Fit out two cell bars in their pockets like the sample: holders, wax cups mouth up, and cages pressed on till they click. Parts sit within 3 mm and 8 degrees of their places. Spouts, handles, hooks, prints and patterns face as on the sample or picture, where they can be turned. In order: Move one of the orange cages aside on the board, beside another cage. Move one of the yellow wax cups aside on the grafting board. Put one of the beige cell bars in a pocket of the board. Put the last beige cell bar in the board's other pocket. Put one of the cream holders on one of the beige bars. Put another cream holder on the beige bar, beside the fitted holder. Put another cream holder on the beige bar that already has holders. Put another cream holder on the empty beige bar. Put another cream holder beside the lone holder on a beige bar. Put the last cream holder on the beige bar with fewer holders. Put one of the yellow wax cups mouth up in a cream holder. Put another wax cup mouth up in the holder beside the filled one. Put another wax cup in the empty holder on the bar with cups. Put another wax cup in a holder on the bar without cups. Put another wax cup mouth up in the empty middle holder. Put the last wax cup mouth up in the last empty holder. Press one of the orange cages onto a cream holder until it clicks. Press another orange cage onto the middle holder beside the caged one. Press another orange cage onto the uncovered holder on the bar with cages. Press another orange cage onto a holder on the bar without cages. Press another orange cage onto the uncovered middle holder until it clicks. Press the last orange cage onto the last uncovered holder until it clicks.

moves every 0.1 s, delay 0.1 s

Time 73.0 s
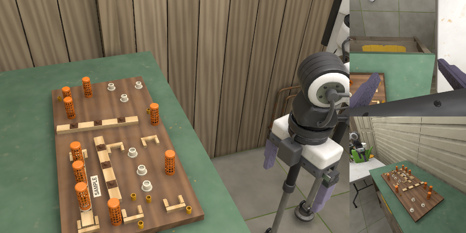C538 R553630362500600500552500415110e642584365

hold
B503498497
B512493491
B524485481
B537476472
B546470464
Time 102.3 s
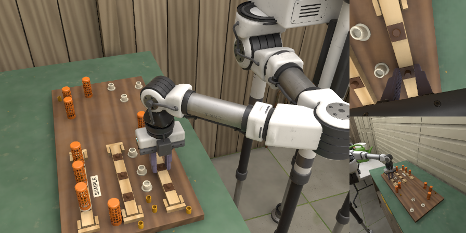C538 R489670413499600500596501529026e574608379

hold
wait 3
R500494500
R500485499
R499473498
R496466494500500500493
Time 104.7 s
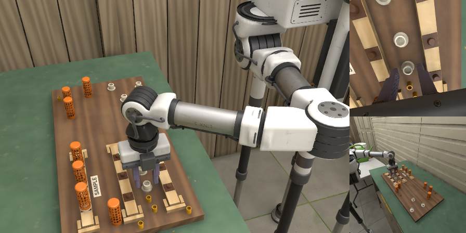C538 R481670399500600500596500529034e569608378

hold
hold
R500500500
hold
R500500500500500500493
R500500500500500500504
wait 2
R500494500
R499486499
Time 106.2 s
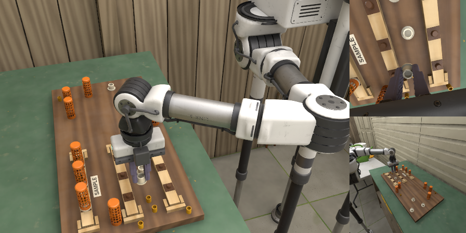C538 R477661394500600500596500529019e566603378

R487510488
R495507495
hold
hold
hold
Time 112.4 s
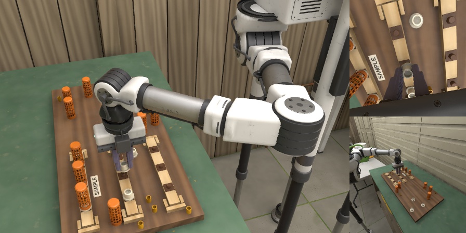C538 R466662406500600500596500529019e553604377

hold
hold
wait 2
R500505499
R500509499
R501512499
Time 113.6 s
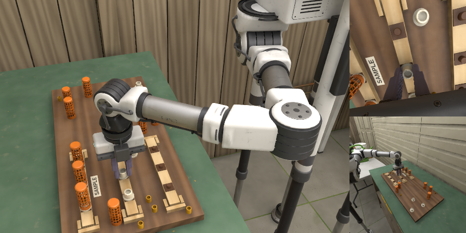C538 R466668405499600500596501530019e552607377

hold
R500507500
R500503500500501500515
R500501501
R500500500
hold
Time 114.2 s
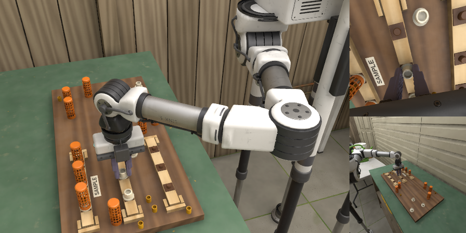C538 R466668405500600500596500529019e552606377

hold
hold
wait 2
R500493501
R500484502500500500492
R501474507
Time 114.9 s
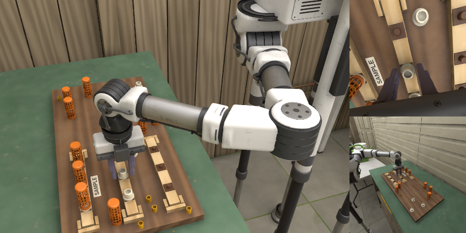C538 R466666405499600500596500529034e552605377

R502470515e496487501
R505481530e492493501
R507498543500499500500
R507511546
R506516541
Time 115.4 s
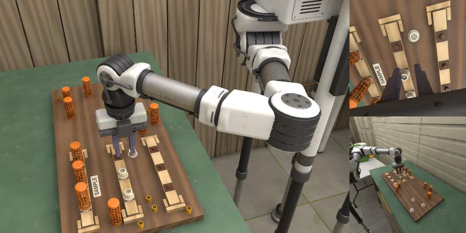C538 R467658416499600500596501529026e550602377

R504517527
R502516514
R501511504
hold
hold
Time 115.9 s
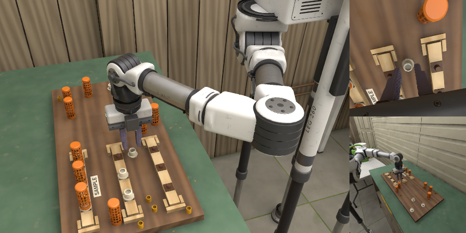C538 R469665428499600500595501530026e545604377

hold
R499506499
R499511499
R499514499
R500513499500500500488
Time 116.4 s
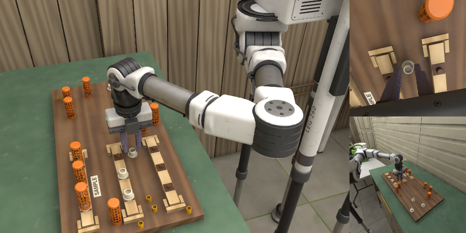C538 R469668428499600500595501530026e545605377

R500509499
R500504500
R500501500
hold
hold
R500501500500500500494
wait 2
R500494500
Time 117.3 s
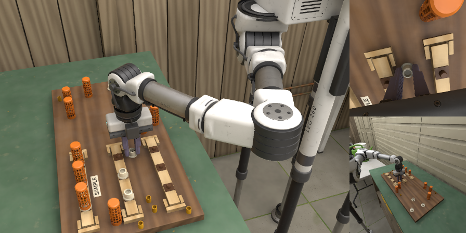C538 R469671428499600500596501530019e545607377

R500486500
R499474499
R496468497
R484478489
R475494483500500499500
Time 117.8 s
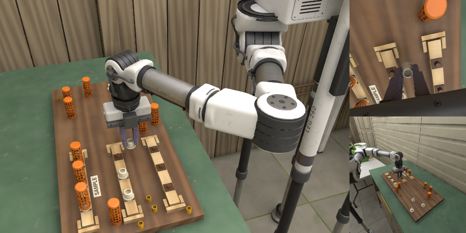C538 R468660427499600500595501530019e545602378

R478507484
R487511491e493509500
R496508497
hold
hold
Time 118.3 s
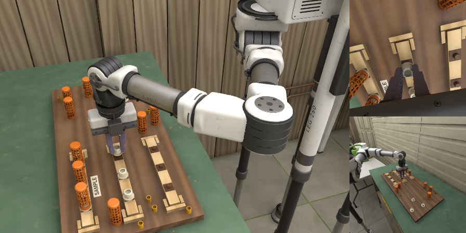C538 R460663422500600500595500530019e540604378

R500500500
hold
R500502500
R500507499
R500511499
R500513499
R500513500
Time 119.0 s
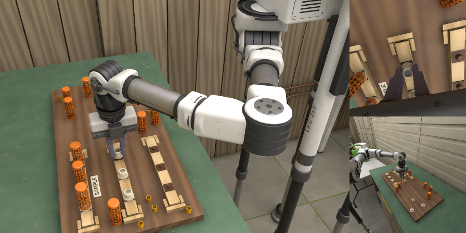C538 R460666422500600500596500530019e540605378

R500515500
R500514500
hold
R500512500500500500500
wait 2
R500507500
R500502500500500500515
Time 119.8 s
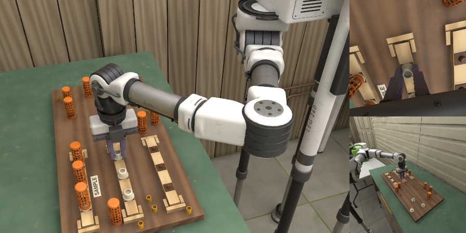C538 R460668422499600500595501530019e540606378

R500501500
R500500500
hold
hold
hold
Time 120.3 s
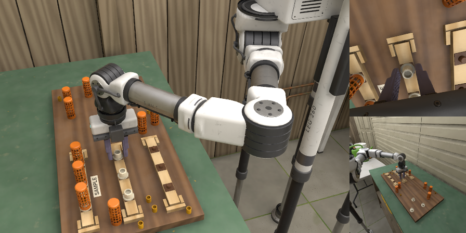C538 R460668422499600500595501530034e540606378

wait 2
R500491501
R499483505
R498480521
R497484538
R497491551
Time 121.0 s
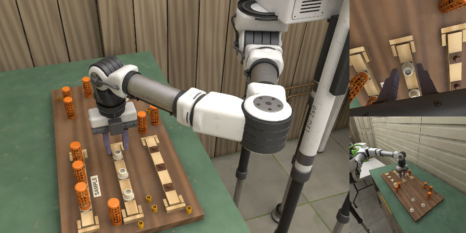C538 R460662427499600500595501530034e536602379

R496498556
R496501559e456501514
R496502559
R497502559
R497502558
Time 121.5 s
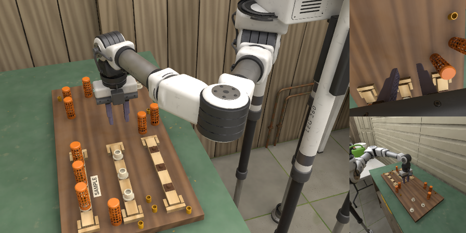C538 R458661456499600500595501530034e514601387

R496502558
R495502558
R496502558
R497503554e460504535
R498507539
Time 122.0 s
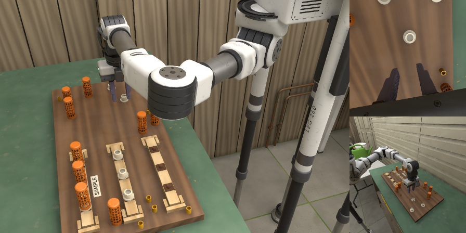C538 R457662482500600500595500530034e494600400

R499511523
R499508510
hold
hold
hold
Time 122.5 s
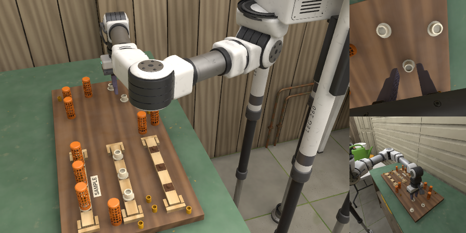C538 R456665494500600500595500530034e486602408

hold
R501506499
R501512498
R501516498
R500514499500500500480
R500510500
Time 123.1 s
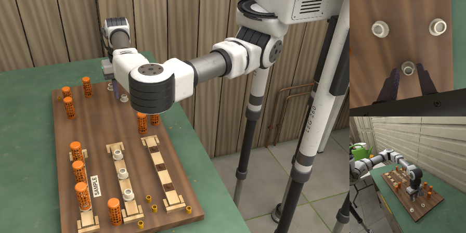C538 R456669493500600500595500530034e486604408

hold
R500501500
hold
hold
R500500500500500500493
R500500500500500500504
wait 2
R500491500
R500480499
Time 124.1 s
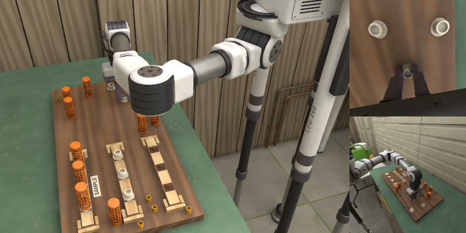C538 R456671493500600500595500530019e486605408

R501464496
R504456491
R510459476
R516472461
R520486449
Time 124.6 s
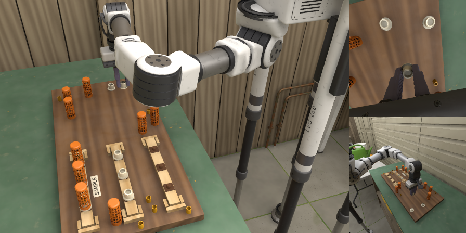C538 R459653487499600500595501530019e495596400

R522495446e551505462
R522499445e555509464
R522500445
R521500445
R522501445
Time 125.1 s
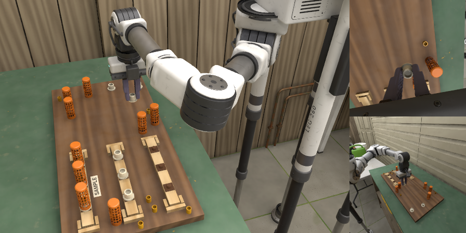C538 R468651462499600500595501530019e517598385

R522500445
R522499445
R521499445
R521500445
R522500445
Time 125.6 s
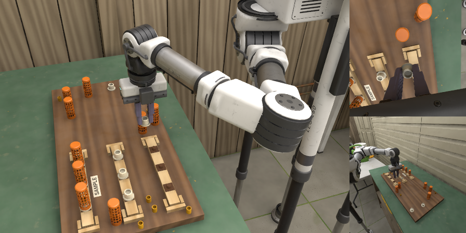C538 R479651434499600500595501530019e550602377

R522500445e556493506
R522500445e552489509
R521503446
R518516453
R515529463
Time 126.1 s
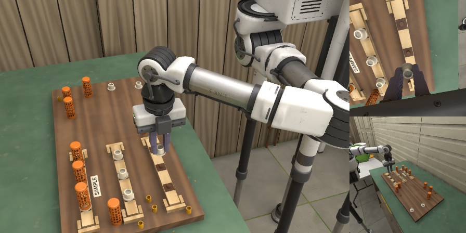C538 R490651406499600500595501530019e577602380

R509532478
R504525491
R500514498
hold
hold
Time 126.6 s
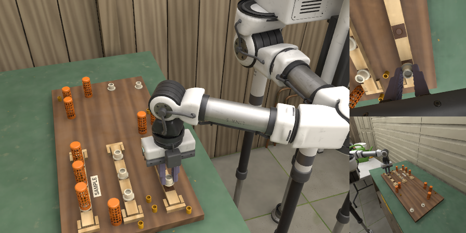C538 R494663396499600500595501530019e584609382

R500500500
hold
R500503500
R500507500
R501510500
R501512500
R500512500
